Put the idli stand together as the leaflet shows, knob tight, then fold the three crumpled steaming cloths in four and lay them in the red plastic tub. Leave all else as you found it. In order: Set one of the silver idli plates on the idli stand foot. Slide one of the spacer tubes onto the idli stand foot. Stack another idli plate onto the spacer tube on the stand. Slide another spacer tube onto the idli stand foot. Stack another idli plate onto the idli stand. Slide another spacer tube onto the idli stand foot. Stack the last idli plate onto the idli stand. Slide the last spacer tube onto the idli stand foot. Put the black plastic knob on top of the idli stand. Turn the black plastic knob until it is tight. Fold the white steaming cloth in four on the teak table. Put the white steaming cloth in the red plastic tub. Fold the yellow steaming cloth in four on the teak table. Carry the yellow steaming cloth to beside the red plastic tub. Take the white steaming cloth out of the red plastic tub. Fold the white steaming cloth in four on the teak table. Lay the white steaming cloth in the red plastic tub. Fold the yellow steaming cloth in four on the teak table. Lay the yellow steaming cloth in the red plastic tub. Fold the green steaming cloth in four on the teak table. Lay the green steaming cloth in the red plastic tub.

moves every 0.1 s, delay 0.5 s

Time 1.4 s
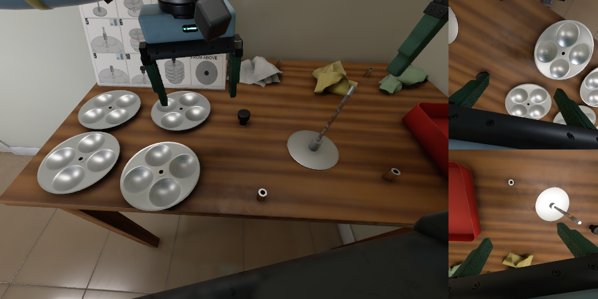C552 R581534318500600499402500481110e629488258 L490548316500600499402500480110e425506278

hold
R500498500 L500498500e501503502
R500492499e499491498 L500491499e501507504
R500484499e498482496 L500484499e503505504
R500478499501500500500e497477496 L500478500e505500503
R500474500e497476497 L501474500501500500500e507496502
R500476500e497477498 L501477500e505493501
R500479500e497478498 L500480500e505491500
R500482500e498480498 L500482500e504490500
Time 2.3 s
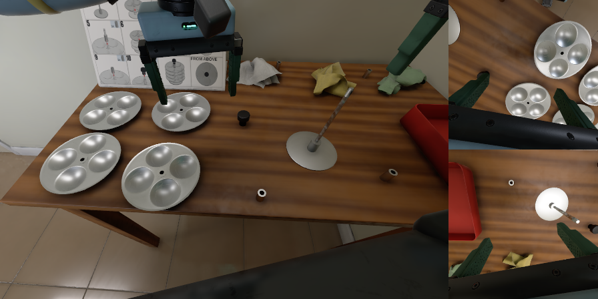C552 R581534318500600500402500481110e628487258 L490547317500600499402500480110e425511280

R500482500e498480499 L500482500e504490500
R500481500e498480499 L500481500e505490500
R500481501e498480499 L500481500e505489500
R500481501e498480499 L500481500e505489500
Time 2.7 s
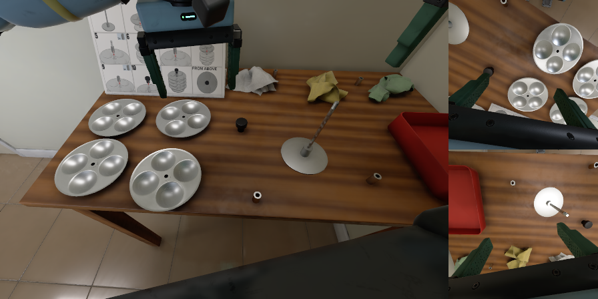C552 R581532321500600500402500481110e626486259 L490545319500600500402500480110e427517283

R500482500e498480499 L500483500e505491500
R500484500e499480499 L500484500e504489499
R500488501e500482501 L499489501499500500500e502488498
R500496501499500500500
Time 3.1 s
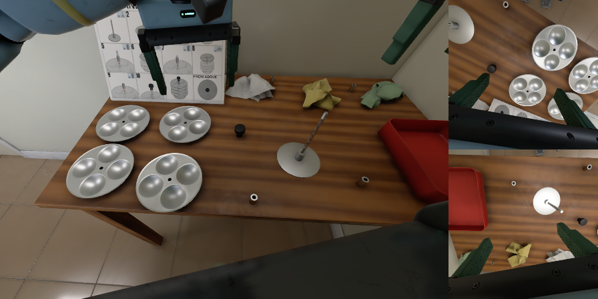C552 R580532323500600500402500481110e625485261 L489545321500600500402500480110e428521285

hold
hold
hold
hold
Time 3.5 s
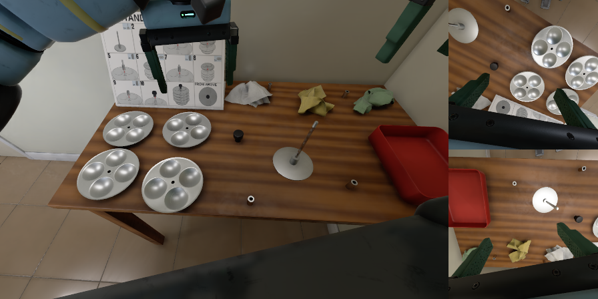C552 R580534326500600500402500481110e624486263 L489547324500600499402500480110e429525287

L495504496500504500500e490497498
L490510492500509500493e481496496
L485514488500512500500e475498494
L482516485500514500495e469495491
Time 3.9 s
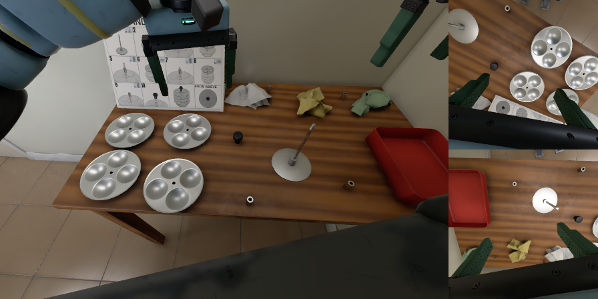C552 R580535326500600499402499481110e624486264 L489548324500600499402500480110e429525288

L480520483500516500500e467494489
Re499499500 L479521483500517500496e468493487
L478521483500517500500e468493485
L478520482500517500495e471499486
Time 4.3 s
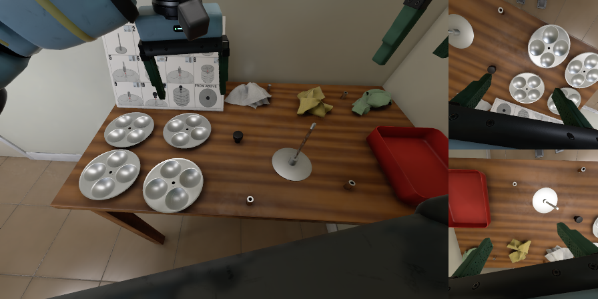C552 R580534326500600499402499481110e624486263 L485552321500600500400500491103e422524286

L479519482500517500500e474507488
L479521483499517500496e476511489
L479521483499517501500e476512487
L479521483500516501495
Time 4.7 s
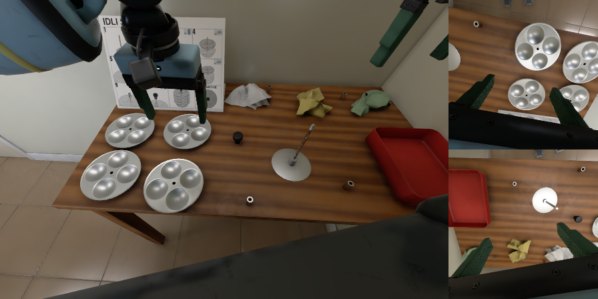C552 R580535326500600499402499481110e624486263 L476561313500600500401500517094e408521280

L479520483500517500500
L479521482500517500495
L478521482500517500500
L479520483500516500497
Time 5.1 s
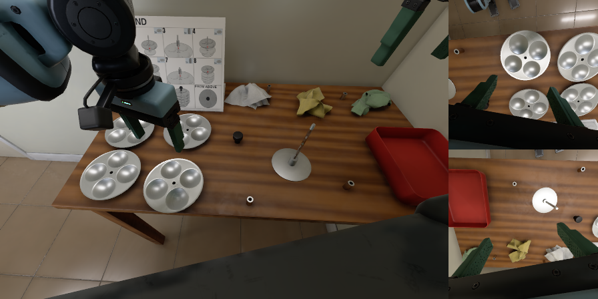C552 R580535326500600499402499481110e624486263 L466571305500600500409500542085e397526274

L481518485500515500500
L484516487500513501500
L488513489499510501500
L491509492500507500500
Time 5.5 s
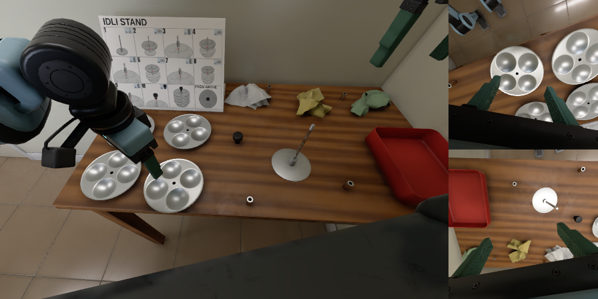C552 R580535326500600499402499481110e624486264 L457580298500600500423500564075e386533267

L495504496500504500500
L499501499500501500497
hold
hold
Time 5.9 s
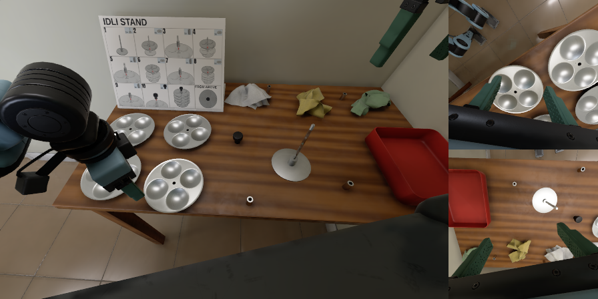C552 R580535326500600499402499481110e624486264 L450587292499600500438499578072e380537260

hold
hold
hold
R501499500
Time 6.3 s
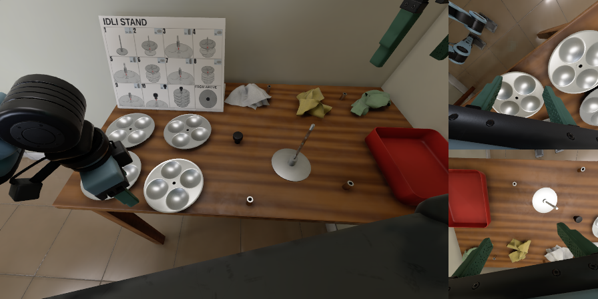C552 R580535326500600499402499481110e624486264 L449589290500600500440500580069e378538259

R503498500501500500500
R505497500
R506496499502500501500
R508495499503500501500
R510494498503500501500
R512493498503501502500e507504489
R513493498503501502500e507504488
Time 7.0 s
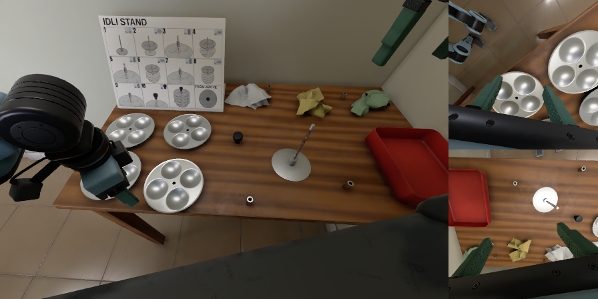C552 R581534326500600500402500481110e625486263 L449589291500600500440500580069e378538259

R514492498504500502500e509506488
R516492497505500502500e511508487
R517493497505500502500e512510486
R517492496505500502500e512511487
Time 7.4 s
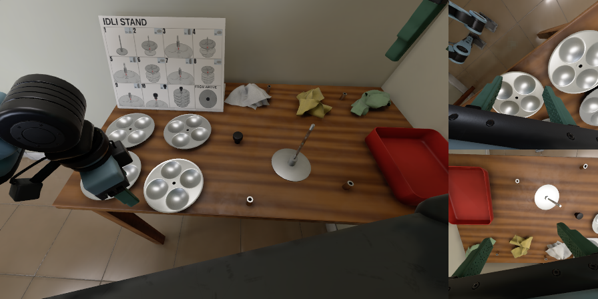C552 R585532325497600505402498481110e628488259 L449588290500600500440500580069e378538259

R517492496505499502500e512513487
R517493496506499503500e513515486
R517494496506499503500e513516487
R516494496506498503500e512517488
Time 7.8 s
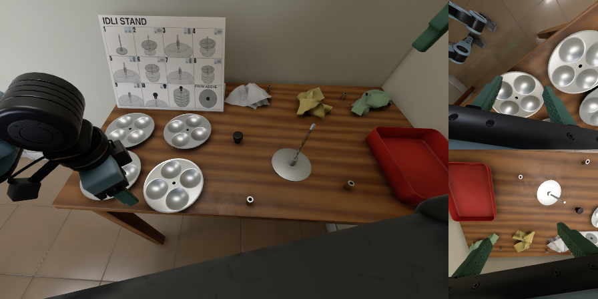C552 R592528324494599512402496481110e633491253 L449588290500600501440499580069e378537259

R516496496506498504500e512520489
R515496497507498504500e512523491
R513496498507497503500e511523493
R511498498507496503500e509523496
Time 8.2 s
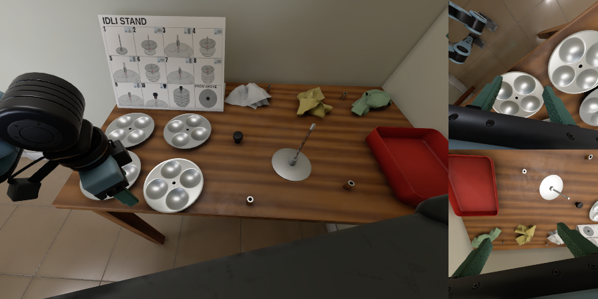C552 R599525323489597520402493479110e639498247 L449588290500600501440499580069e378538259

R508498499507495503500e508523498
R506498501507494503500e507524501
R504497502508494502500e506525504
R502497503508493502500e505525507
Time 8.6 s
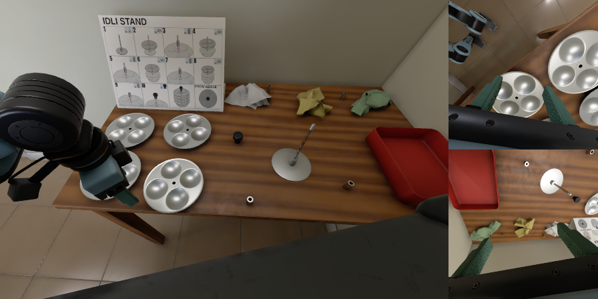C552 R606523321482594530404490474110e644508243 L449588290500600500440500580069e378538259

R499496505508493502500
R495495506509492501500e501521513
R492494507509491501500e500522517
R488495509508490501500e497521522
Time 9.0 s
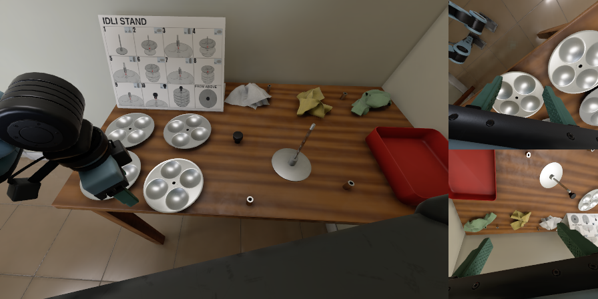C552 R609522321475589539407489465110e647519243 L449588290500600500440500580069e378537259

R481497514507488502500e493520528
R469504520504484503500e490519536 Le499499500
R457509523502480504500e484517544
R446510524501476504500e478514551
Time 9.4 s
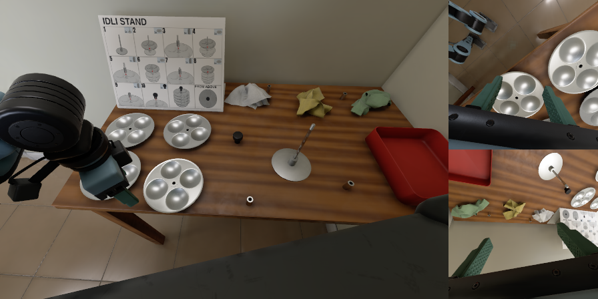C552 R607519324467582546413492452110e648529249 L449588290500600500440500580069e378537259

R442513522499476502500e475509547
R438514517498476500500e472504545
R436512512499476499500e469499543
R435509507500477497500e467496539
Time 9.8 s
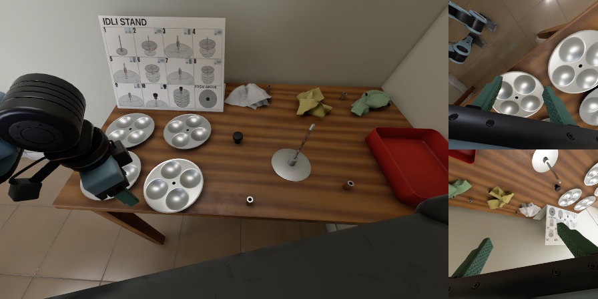C552 R593521332453577543427493432110e643537265 L449588290500600500440499580069e378537259

R435507503501477496500e464491537
R436506499501477495500e462487534
R439506495501479493500e463484529
R441504491503480492500e462481525
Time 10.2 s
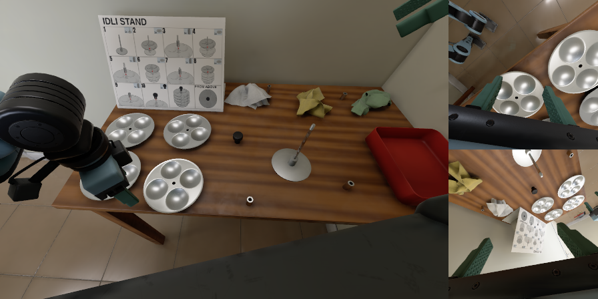C552 R566526339440578520457491410110e631539285 L449588290500600500440500580069e378537259

R444505488503480492500e461482522
R448505486504481492500e463478517
R453507485504483491500e463478514 Le499499499
R458505485504485490500e464478510
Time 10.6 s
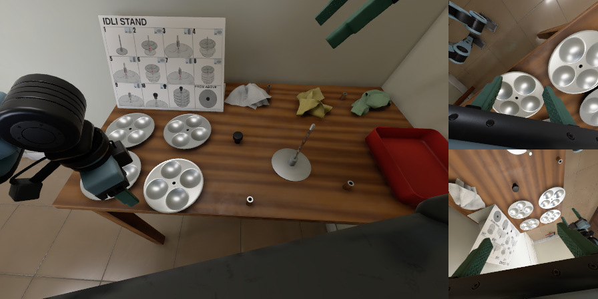C552 R538529339444583501490494401110e614534300 L449588290500600500440499580069e378537259

R462508485504486490500e463478508
R466507485505486490500e467478504
R470508486505488490500e469481502
R474507487505489491500e471480500
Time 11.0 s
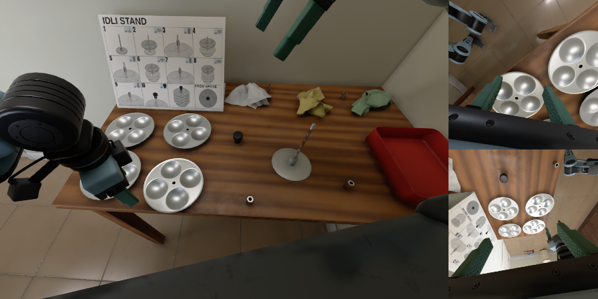C552 R515532333457590491519499402110e597525308 L449588291500600501440499580069e378537259

R478507488505490491500e474482498
R481507490504491492500e475483497
R483507491504493492500e477485496
R486505492504494493500e480487496
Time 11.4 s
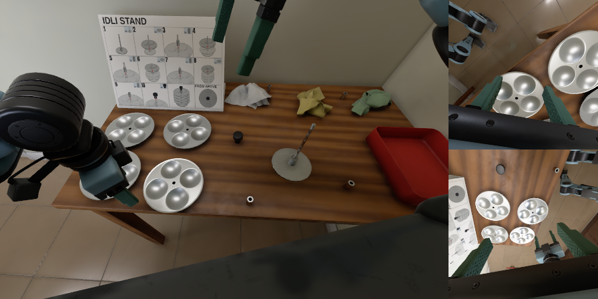C552 R500535326474596490539501408110e581515310 L449588290500600500440499580069e379537259

R489505493504494494500e483489496
R491505495503495494500e487490495
R493504496502496495500e488492496
R495502497502497496500e491494497
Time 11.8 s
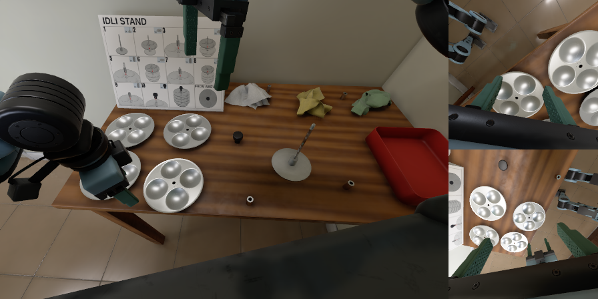C552 R491538321488599494551501414110e570507309 L449588290500600500440499580069e378537259

R496502498502498498500e494494497
R497502499501499499500e496497498
R499501500501500499500
hold
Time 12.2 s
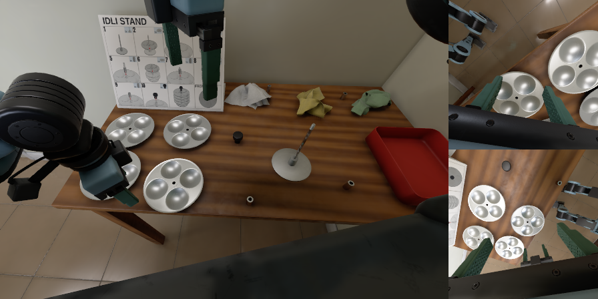C552 R487540318497600498558500419110e563503307 L449588290500600500440499580069e378537259

hold
hold
R500510499500500500497 L500503500
R500522499500500500491 L499506500
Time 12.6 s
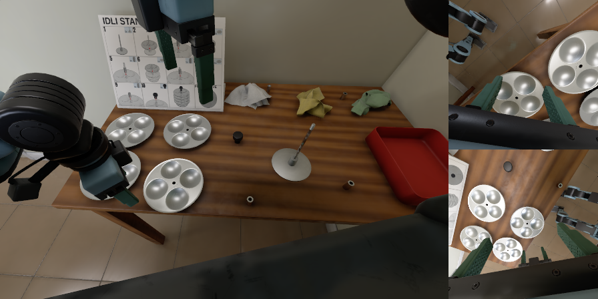C552 R485541318500600500559500420110e561501306 L449588290500600500440500580069e378537259

R500531500 L499509501
R499538501500500500494 L500510501
R499542500e503518507 L500511500
R499544500500499500494e503517506 L500512500
R500543500 L500512500
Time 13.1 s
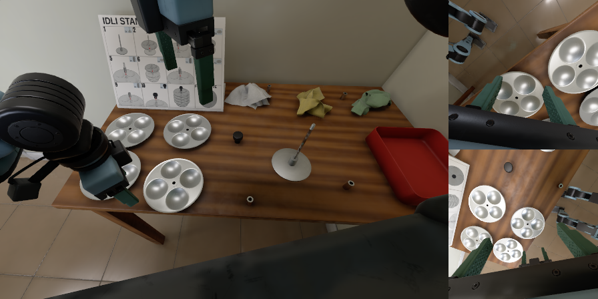C552 R485544318500600500559500420102e561504308 L449589290500600500440500580069e378538259

R500544500499500500494 L500512500
R499544500 L500511501
R499544499500500500494e498522505 L500512501499501500500
R499544499e498520503 L500512500
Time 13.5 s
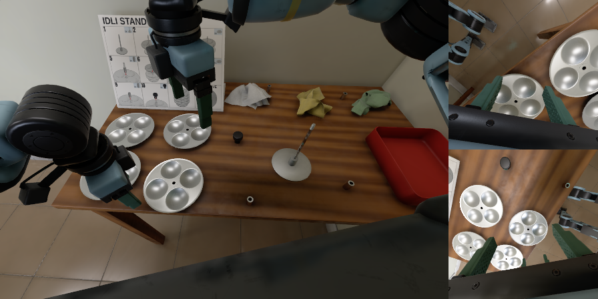C552 R485561318500600500560500420090e562512311 L448593291500600500440499580069e378540258

R500542500500500500495e497520503 L500511500
R500539500e499519502 L500510500
R500534500 L500509500
R499526500 L500507500
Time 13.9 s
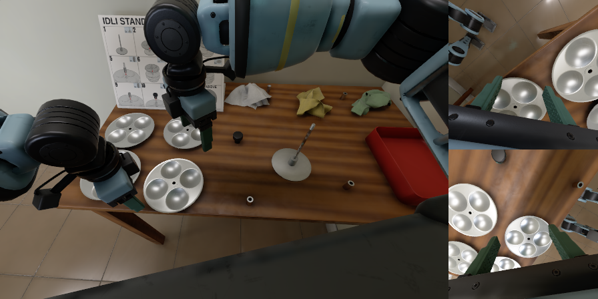C552 R485580318500600500560500420078e562522313 L448599291500600500440500580069e379543259

R500520499 L500506500
R500509500
R500503500500500501497 L500501500
R500500500500500500497
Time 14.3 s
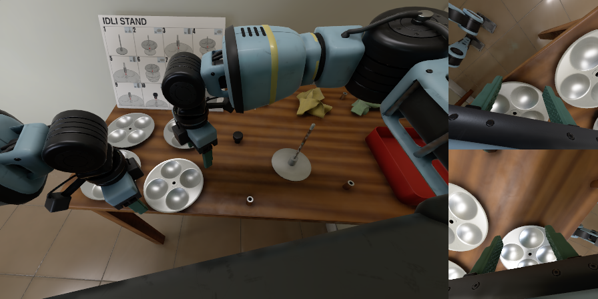C552 R485599318500600500560500420072e561531315 L448604291500600500441500581069e379546259

hold
hold
hold
R500501500 L500501500
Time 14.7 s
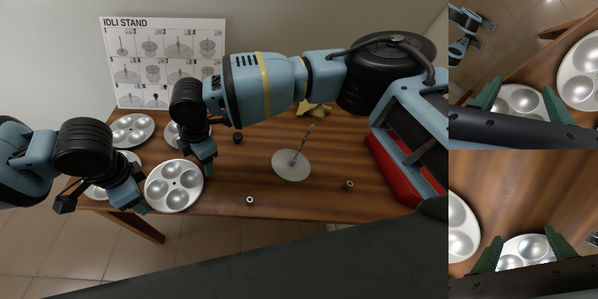C552 R484606318500600500560500420070e561535315 L448606291500600500441500581069e379547259

R500503500 L500503500
R499505500 L500505500
R499506500 L500505500
R500506500 L500506500
R500505500501500501500 L501506500500499500500
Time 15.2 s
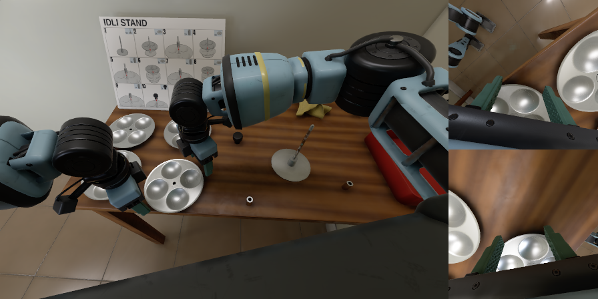C552 R484606318500600500560500420069e560535315 L448607291500600500441500581069e379547259

R500505500 L501505500
R500506500 L500505501
R499506500 L500506501
R499505500 L501505500501500499500
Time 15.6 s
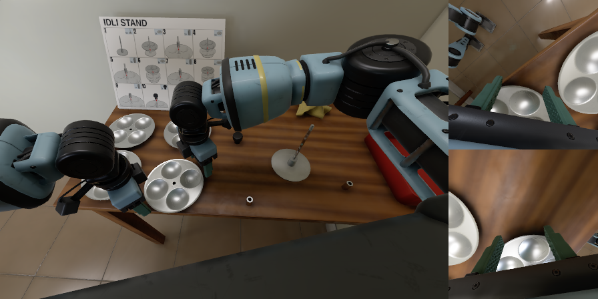C552 R484609318500600500560499420069e560536315 L448609291500600500441500581069e379548259

R500504500 L501504500
R500503500 L500503500500500500500
hold
hold
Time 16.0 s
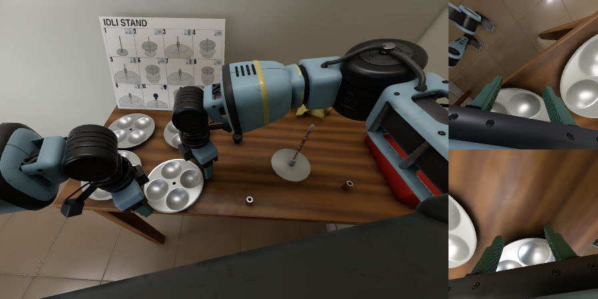C552 R484611318499600500560501420069e560538315 L448611291500600499440500580069e379549259

hold
R499500500
R498500499 L502500501
R497500498 L503500502
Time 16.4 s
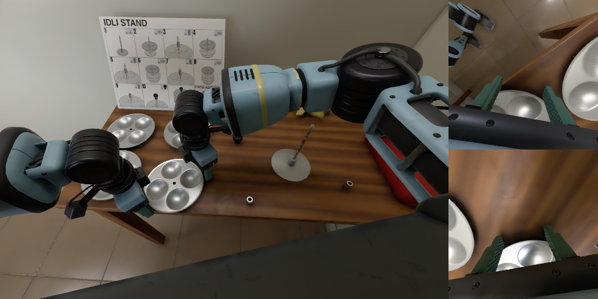C552 R484613318499600500560501420069e560539315 L449613291500600500440500580069e379550258

R497500498 L503500502
R497500498 L503500502
R497500498 L503500503
R497500497 L503500503
hold
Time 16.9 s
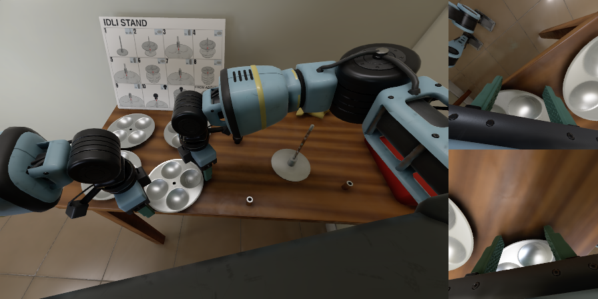C552 R483613317499600500560501420069e559539315 L449613292500600500440500580069e380550259

R497500496
hold
hold
L503500503
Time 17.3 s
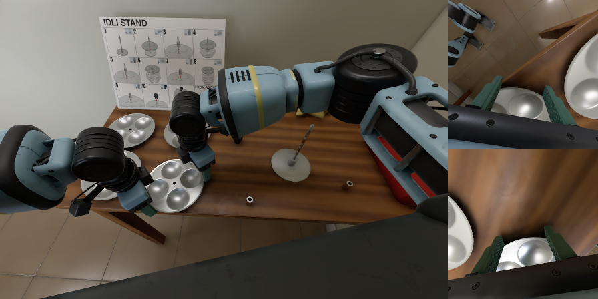C552 R483613317500600501559501419069e558539315 L450613292500600499440500580070e381550260

hold
R496500496499499501500
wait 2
R496498496 L503498503
R496495496 L503494503
R496490496 L503489503
R496486496 L503486503
R496484496 L503484503
R496484496 L503483502
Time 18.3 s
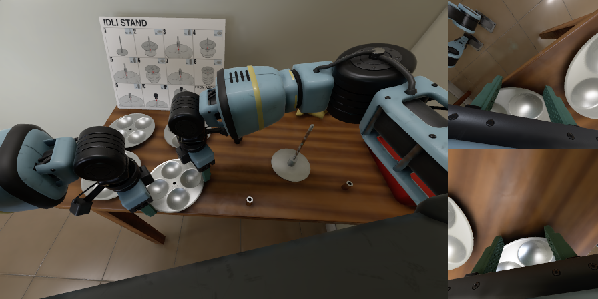C552 R483613317500600501559501419070e558539315 L450613292499600499440501580070e381550260

R496486496 L503485503
R497489496 L503489503
R497493496 L503493503
hold
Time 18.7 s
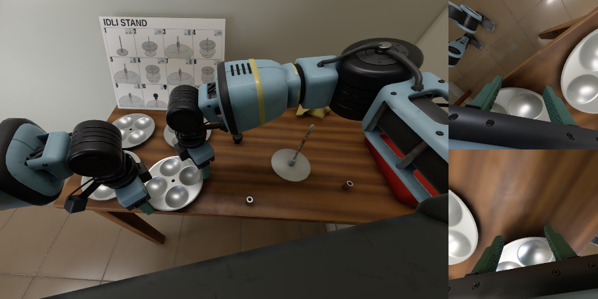C552 R483608317501600502559501419070e558536315 L450608292499600499440500580070e381548261

hold
hold
R498495496499500501500 L503494504501501499500
R500487497499501501500 L505485505501502499500
